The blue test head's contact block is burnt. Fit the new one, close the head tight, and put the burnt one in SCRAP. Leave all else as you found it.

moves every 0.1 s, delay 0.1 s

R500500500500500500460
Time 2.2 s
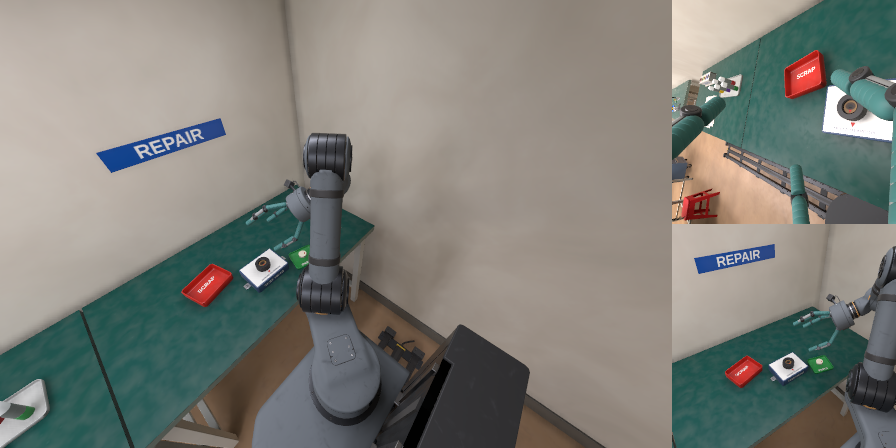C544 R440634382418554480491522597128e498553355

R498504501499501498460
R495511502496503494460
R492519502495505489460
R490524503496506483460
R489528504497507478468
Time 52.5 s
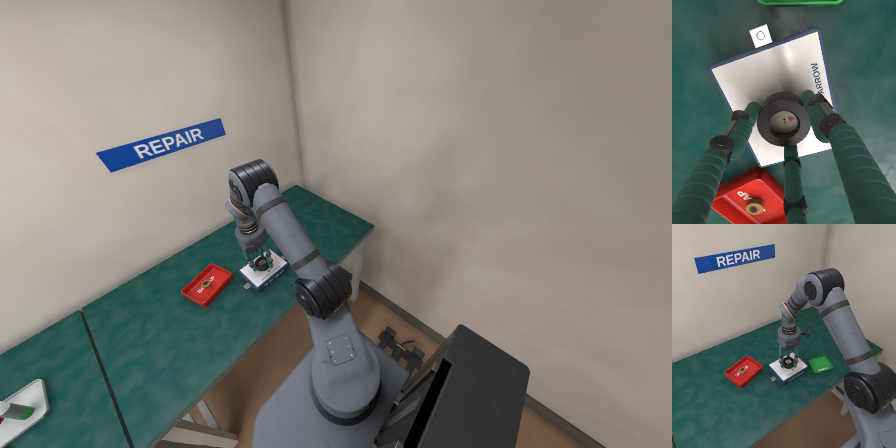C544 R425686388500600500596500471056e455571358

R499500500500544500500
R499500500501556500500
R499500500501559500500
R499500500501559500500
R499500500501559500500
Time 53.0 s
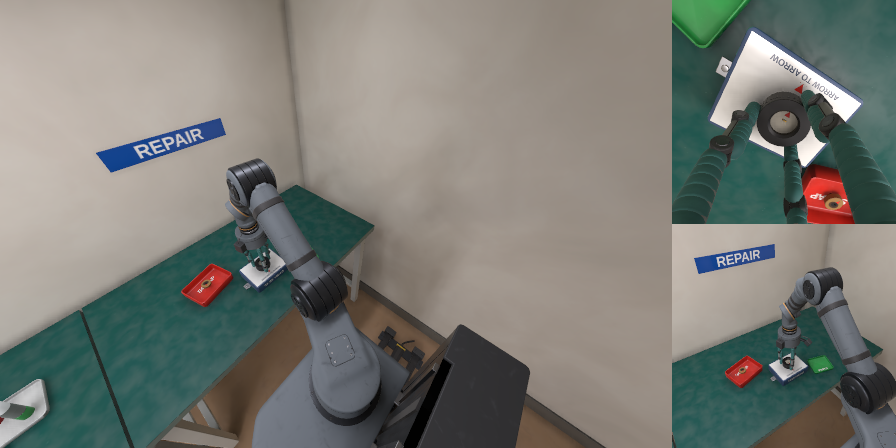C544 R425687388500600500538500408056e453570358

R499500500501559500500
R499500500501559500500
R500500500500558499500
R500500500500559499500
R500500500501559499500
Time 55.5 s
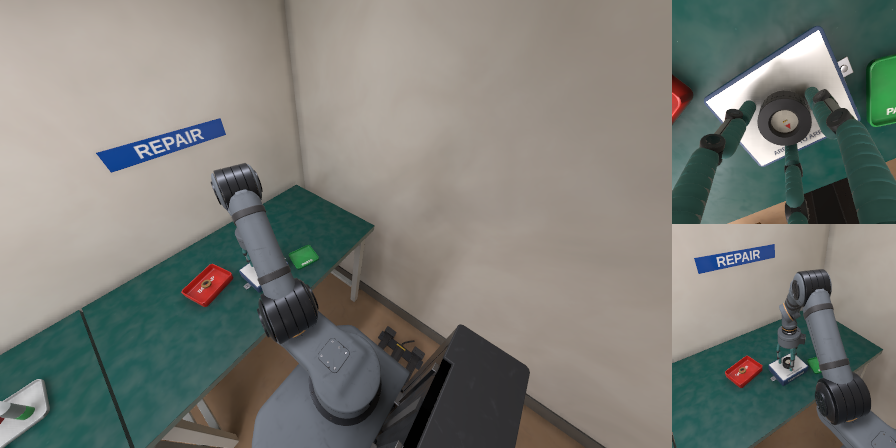C544 R425687388500600500543500590067e447570354

R501500501500440500500
R500500500499440500500
R500500500499440500500
R500500500499439500500
R500500500500439501500
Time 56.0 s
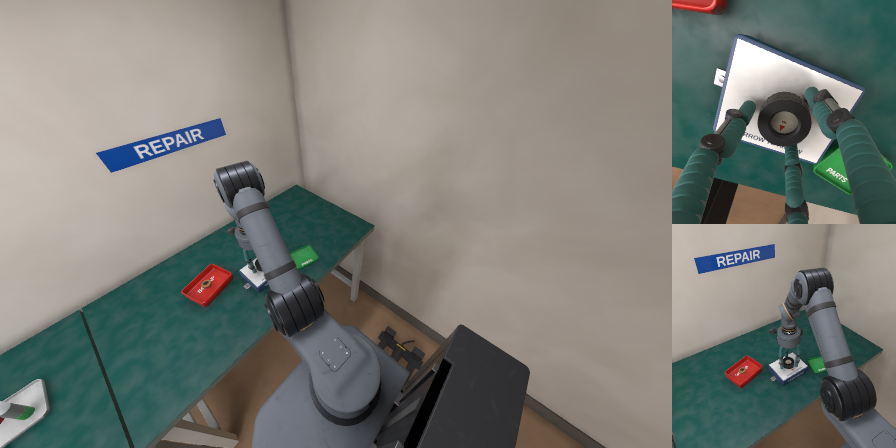C544 R425687388501600500439500579067e449570355

R500500500500440501500
R500500500499440500500
R500500500499440500500
R500501500500440500500
R500500500500440500500
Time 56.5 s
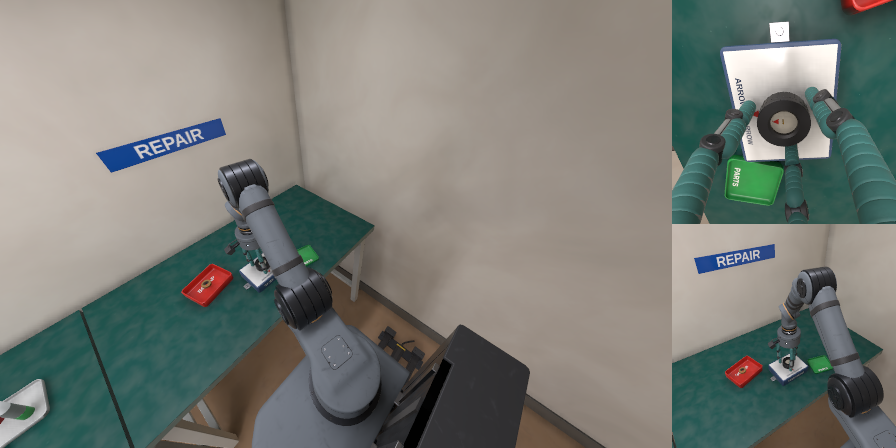C544 R425687388500600500402500478067e450569357

R500500500499440500500
R500500501499440500500
R500500501499440501500
R500500500499440500500
R500500500500440500500
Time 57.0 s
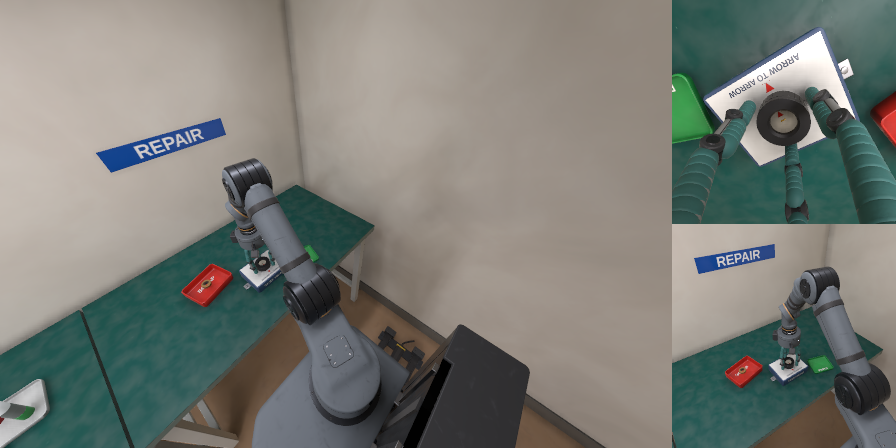C544 R425687388500600500477500403067e452570358

R500500500500440500500
R500500500499440500500
R500500500499440500500
R500500500500439500500
R500500500500443500481
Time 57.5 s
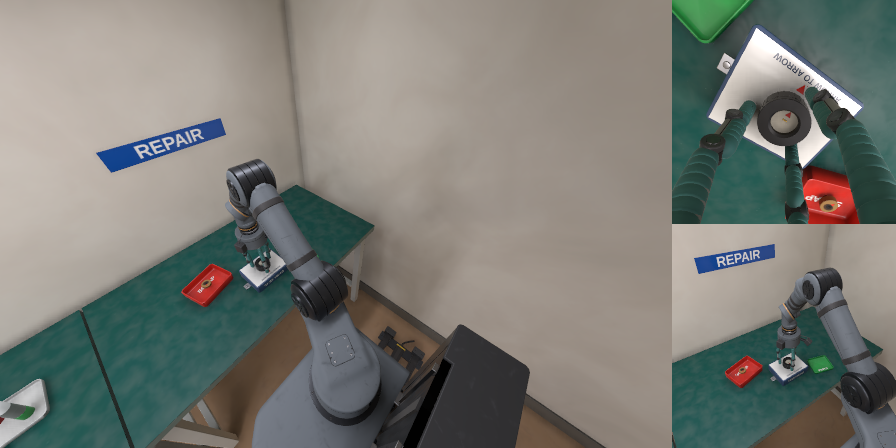C544 R425687388500600500578500437067e454571358

R500500500500465500500
R500500501500488500500
hold
R500500500500501500500
R500500500500507500500
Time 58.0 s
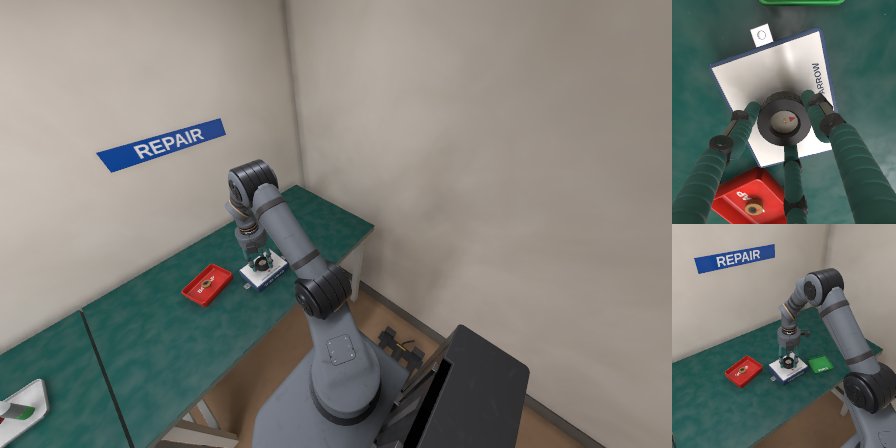C544 R425687388500600500597500475056e454571359

R500500500500516500500
R500500500500534500500
R500500500500550500500
R500500500500558500490
R500500500500559500500
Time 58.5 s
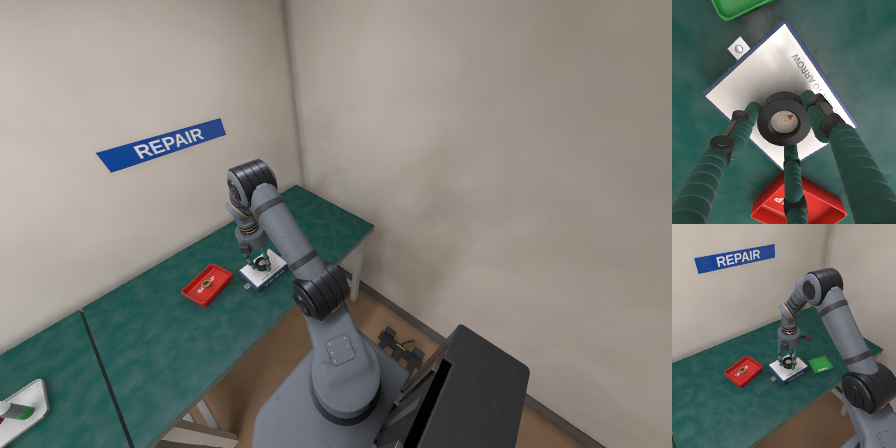C544 R425687388500600500568500426056e454571358

R500500500500559500500
R500500500501559500500
R500500500501559500500
R499500500501559500500
R499500500501559499500
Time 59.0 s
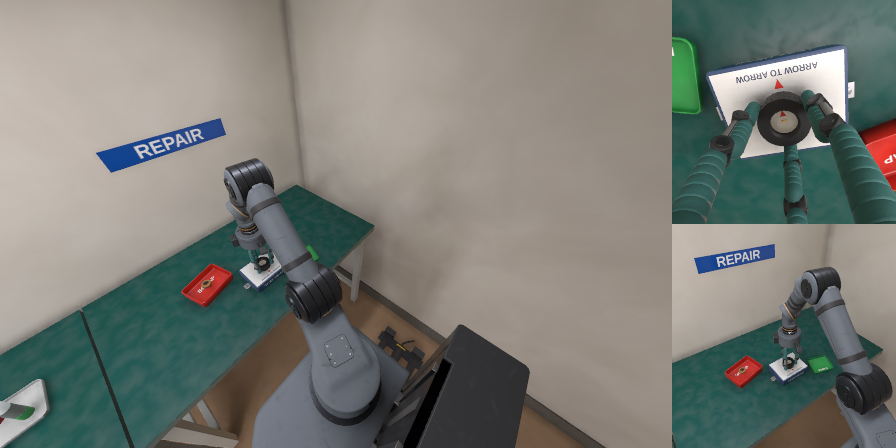C544 R425687388500600500465500406056e452570358

R499500500501559499500
R499500500500559499500
R499500500500558499500
R499500500500559499500
R499500500500559499500
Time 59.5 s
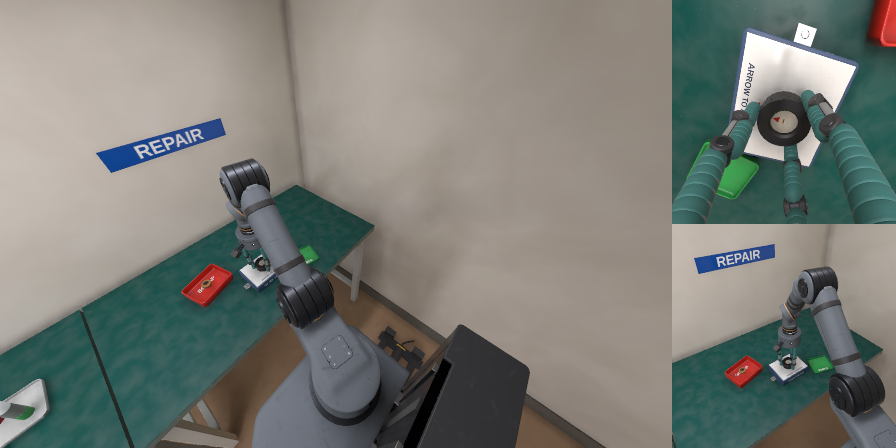C544 R425687388499600500401499488056e450569357

R499500500500559499500
R499500500500559499500
R499500500500559499500
R499500500500559499500
R500500500500558499500e498501499
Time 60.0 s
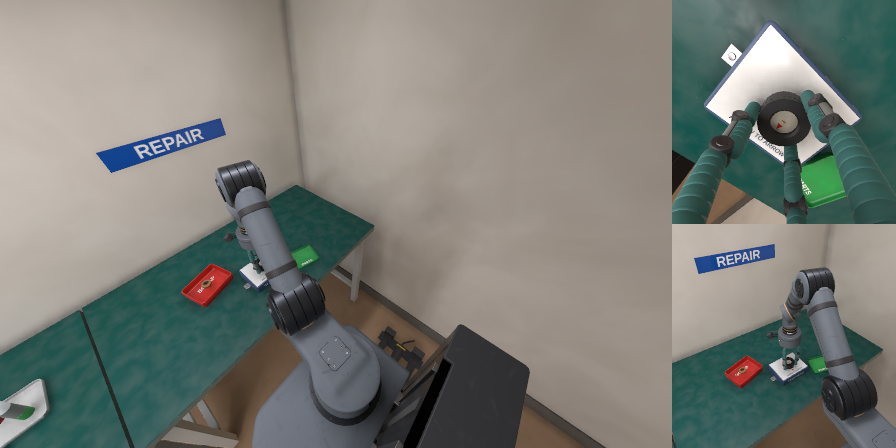C544 R425687388499600500444499583056e448570355

R500500500500559499500
R500500500500559499500
R500500500500555499500
R500500500500535499500
R500500500499513499511
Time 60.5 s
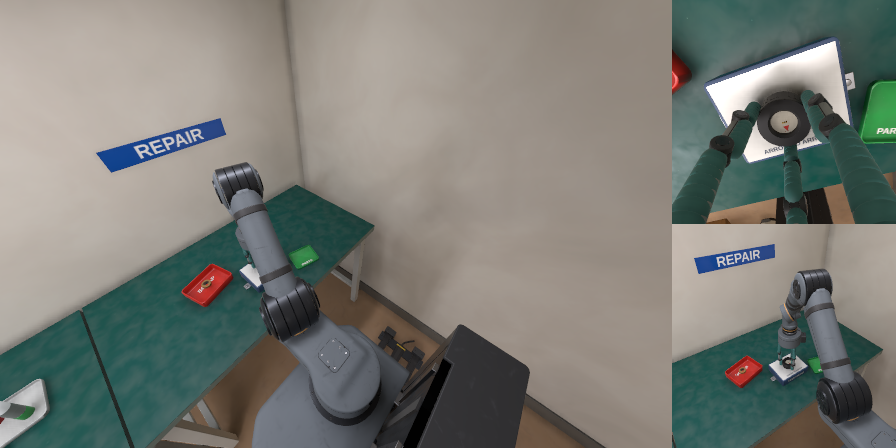C544 R425687388499600501542500591056e447570354

hold
hold
hold
hold
hold
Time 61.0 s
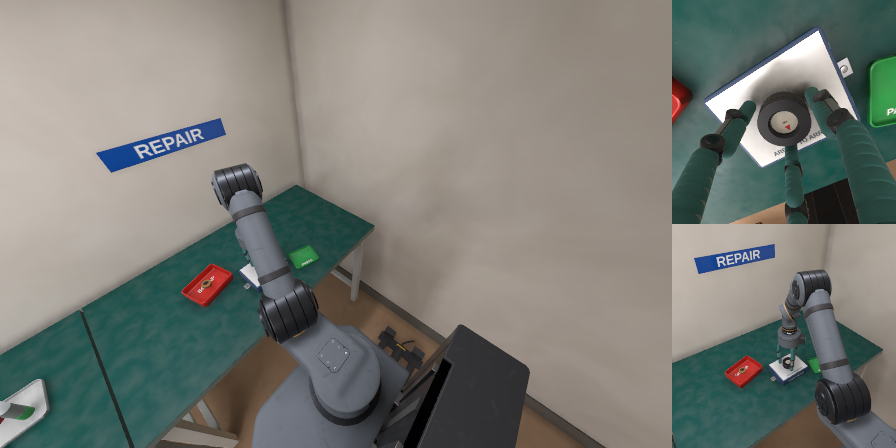C544 R425687388500600500547500588067e447571354

R500500500500475500500
R500500500500450500500
R500500500500439500500
R500500500500439501500
R500500500499439501500
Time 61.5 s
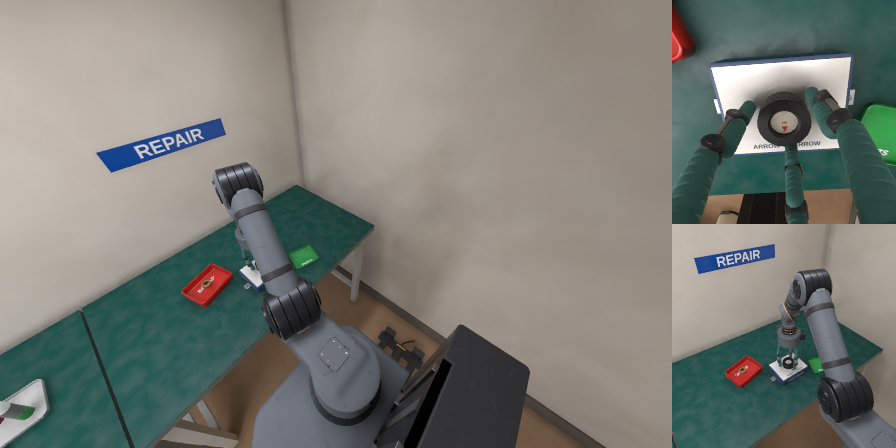C544 R425687388500600500478500598067e448570355

R500500500499440500500
R500500500500440500500
R500500500500440501500
R500500500499440501500
R500500500499440500500
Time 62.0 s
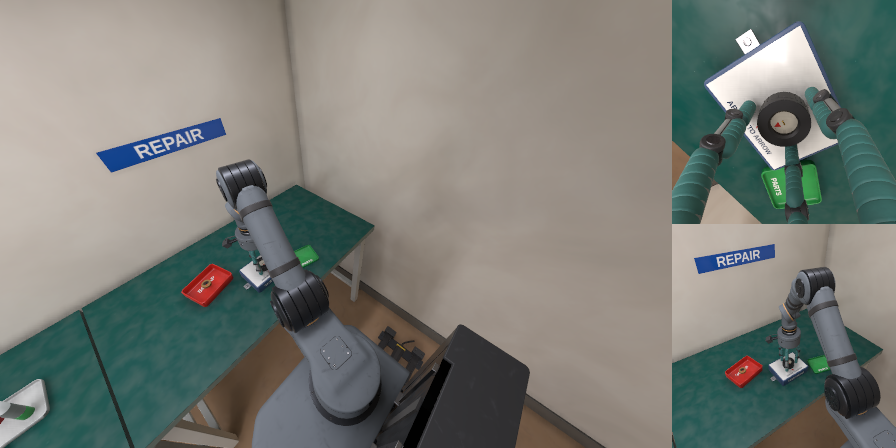C544 R425687388500600500403500523067e450569357

R500500500500440500500
R500500500500439500500
R500500500499440500500
R500500501499440500500
R500500501500440500500
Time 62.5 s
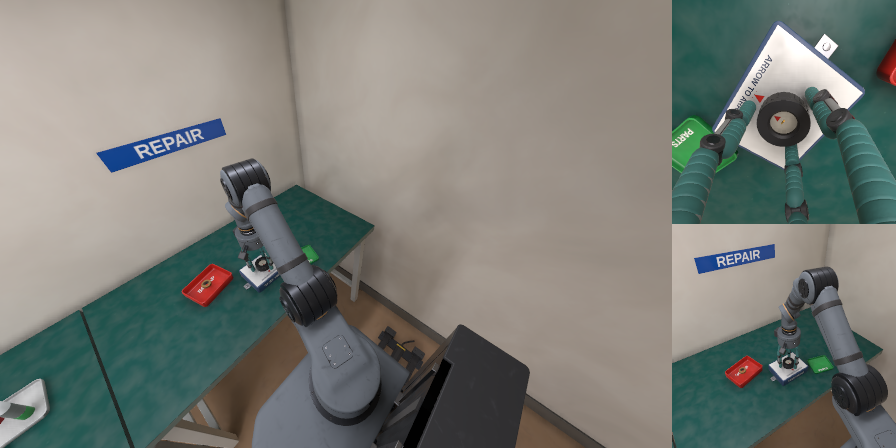C544 R425687388500600500437500422067e451570358

R500500500500440500500
R500500499499440500500
R500500500499440500500
R500500501499440501500
R500500500500439500500
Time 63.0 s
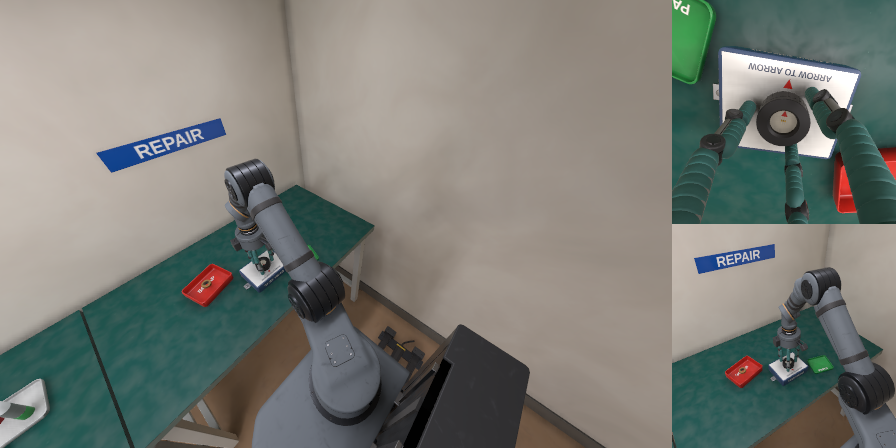C544 R425687388500600500543500410067e454571358

R500500500500440500500
R500500500500444500481
R500500500499465500500
R500500500500488500500
R500500500500498500500
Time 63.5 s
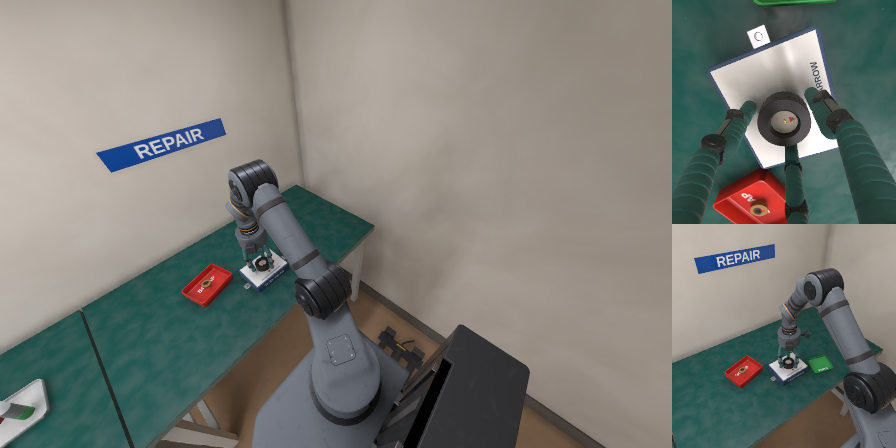C544 R425687388500600500597500475060e454571359

R500500500500501500500
R500501500500507500500
R500501500500516500500
R499501500500532500500
R499501500500546500500
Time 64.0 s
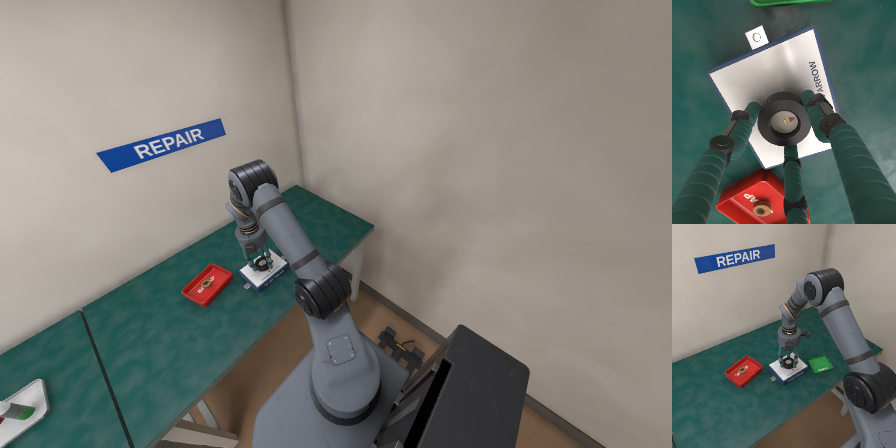C544 R425687388500600500591500459056e454571359

R499501500500553500500
R499501500500554500500
R499501500500554500500
R499501500500554500500
R499501500500553500500
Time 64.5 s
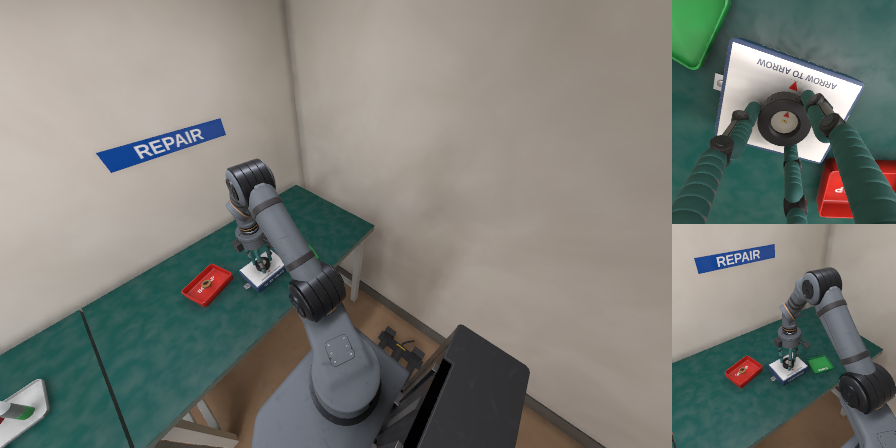C544 R425687388500600500518500402056e453570358

R499501500500554500500
R499501500500554499500
R499501500500553499500
R499501500500554500500
R499501500501554500500
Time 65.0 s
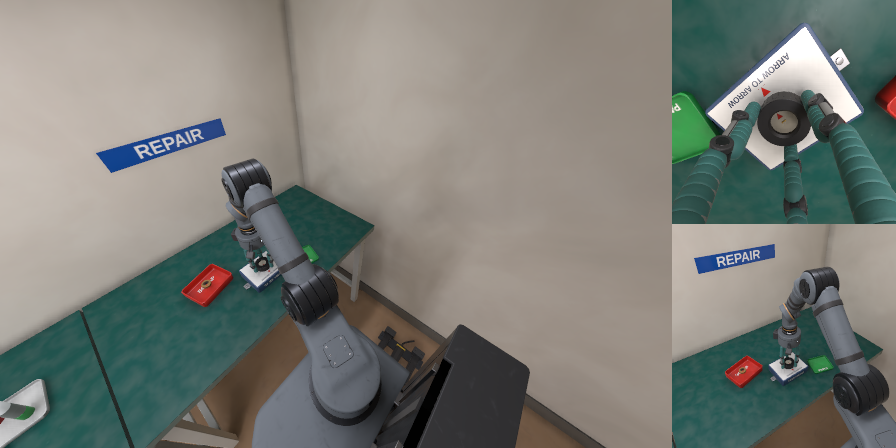C544 R425687388500600500427500432056e451570358

R499501500501554500500
R499501500501554500500
R499501500500553499500
R500501500500553499500
R500501500500554499500
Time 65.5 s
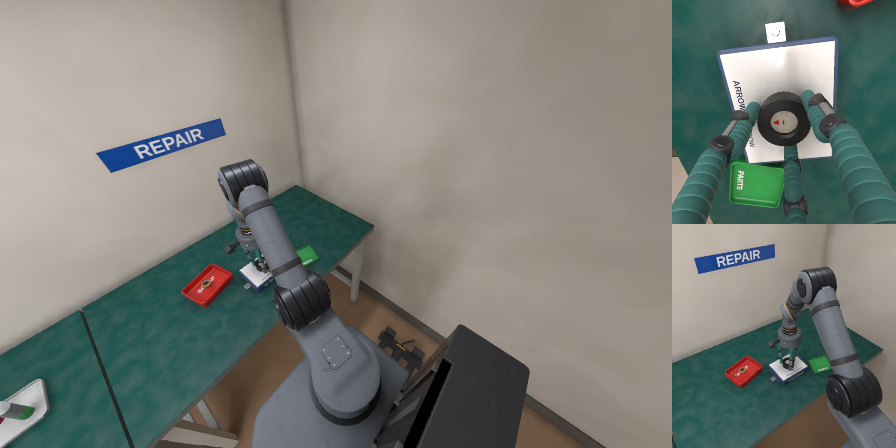C544 R425687388499600500403500525056e449570356

R500501500500553499500e499501499
R500501500500545499500
R500501500500536499500
R500501500500527499500
R500501500500519499500
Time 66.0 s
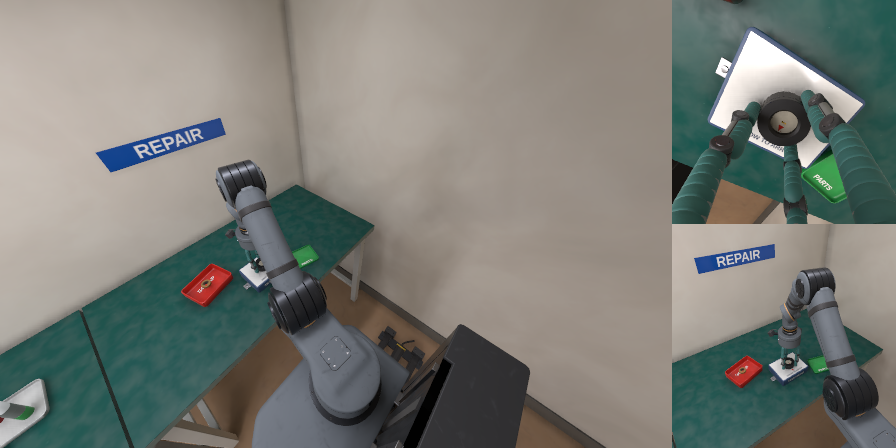C544 R425687388499600500453499588056e449569355

R500501500500513499500
R500501500500510499500
R500500499499507500500
hold
hold
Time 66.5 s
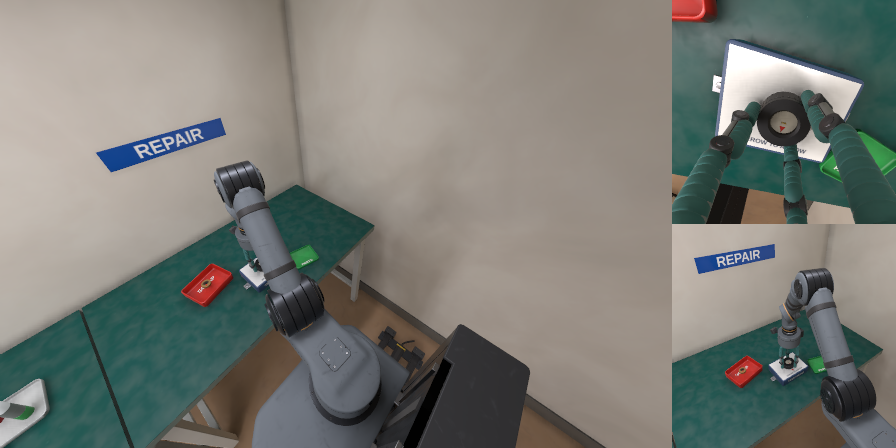C544 R425687388500600500467500594056e448570355

R500500499500503500514
hold
R500500500
hold
R500498501500500500520
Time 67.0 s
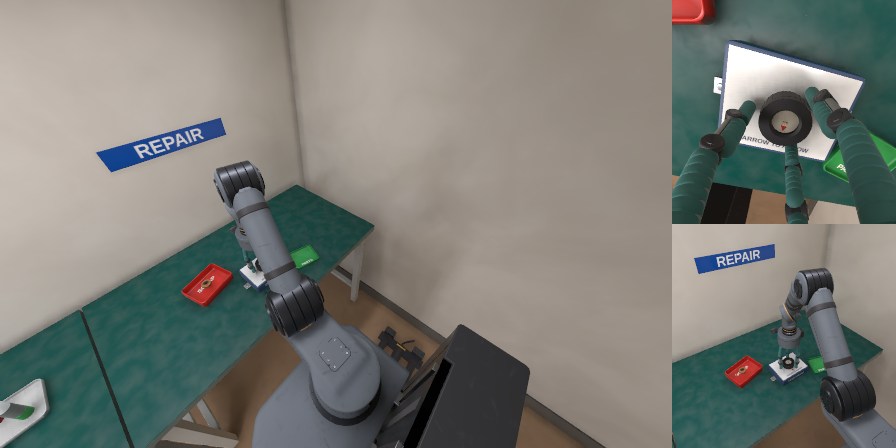C544 R425687388500600500470500595070e448570355

R500484500
R500467499501500501500
R503451496507500505500
R507444493514500509500
R508451489518500511500
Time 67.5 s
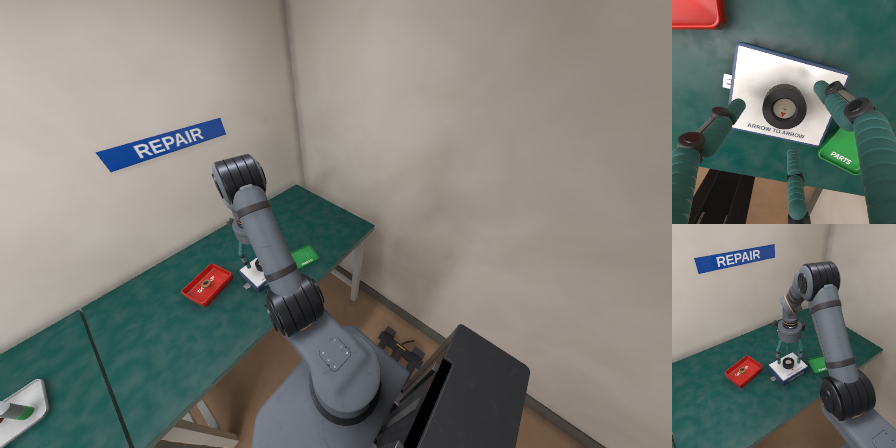C544 R426671387494600508470491595090e457555341

R507464490517500511500
R504482495509500506500
hold
R500501501500500500500
hold
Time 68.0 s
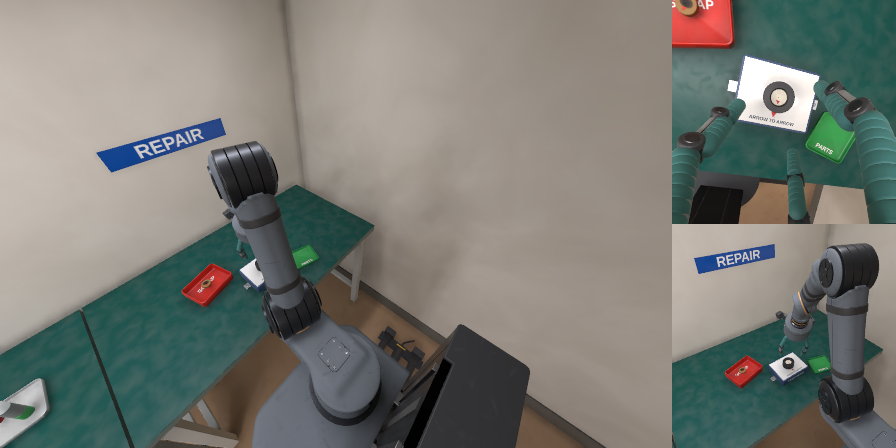C544 R428658384482595527472469591090e465547328

hold
R500500500
hold
hold
hold
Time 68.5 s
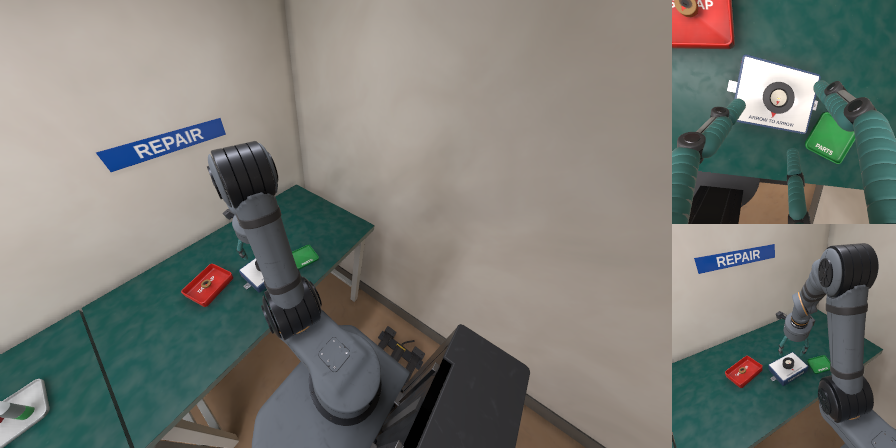C544 R429658384482595527473469591090e465547328

hold
hold
hold
hold
hold
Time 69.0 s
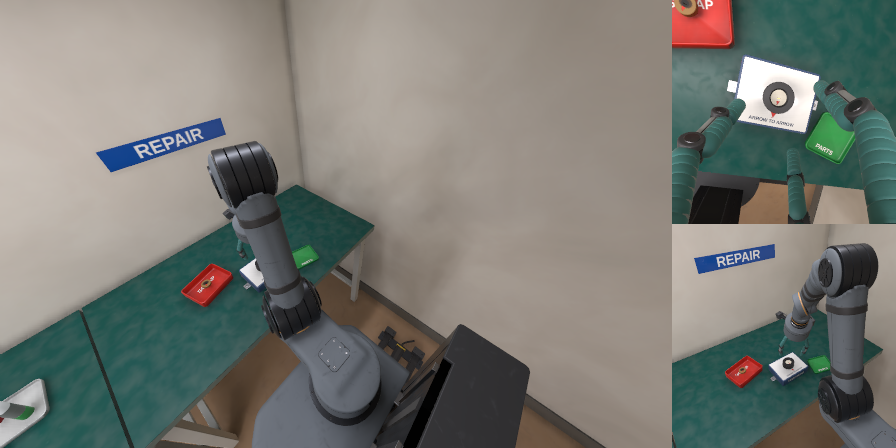C544 R429658384482595527473469591090e465547328

hold
hold
hold
hold
hold
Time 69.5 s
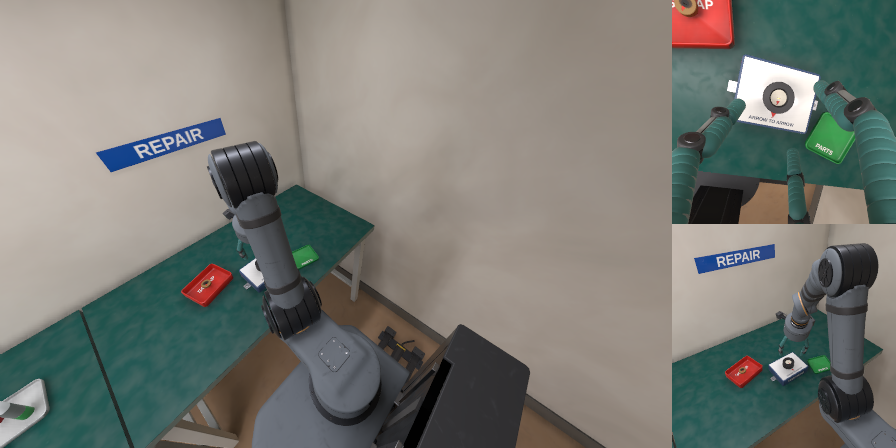C544 R429658384482595527473469591090e465547328

done
